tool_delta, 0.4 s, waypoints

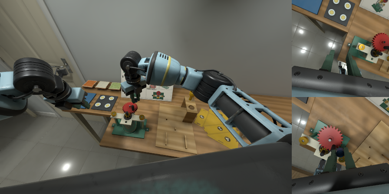R -55 376 368, 1 100 0, 81 0 58, 20. L -281 331 283, -1 94 33, 100 0 2, 32. Base. Head -8 44. Camera 583, 0 70 72, 100 0 0

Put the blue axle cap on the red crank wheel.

R525472504499500493490 L500500500 B500500500 E500500
